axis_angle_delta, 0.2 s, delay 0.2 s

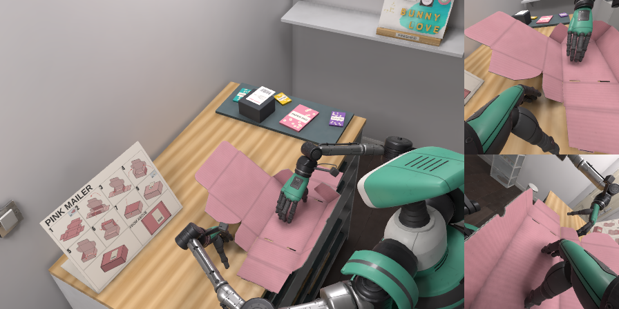R 471 -37 874, 2 2 -100, -4 100 2, 96, tips 15 -10 124, 21 101 126, 4 107 124, -12 107 122, -28 105 102. L 542 252 896, -41 -13 -90, -59 79 16, 96, tips 15 12 123, 21 -106 124, 4 -106 125, -13 -106 122, -28 -103 103. Base. Camera -125 856 2173, 51 -52 -69, -76 -64 -8

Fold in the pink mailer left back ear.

right position: 0.0 -0.2 -1.6; rotation: -0.89 0.45 0.01 2.0; thumb: 0.0 0.1 0.0; index: 0.0 0.3 -0.1; middle: 0.0 -0.2 0.2; ring: 0.0 0.0 0.0; little: 0.1 0.0 0.0
left position: -3.8 -0.6 0.2; rotation: -0.11 -0.57 0.82 0.1; thumb: 0.0 -0.1 0.0; ring: 0.0 0.0 0.0; little: 0.0 -0.1 -0.1
base: 0.0 0.0 0.0
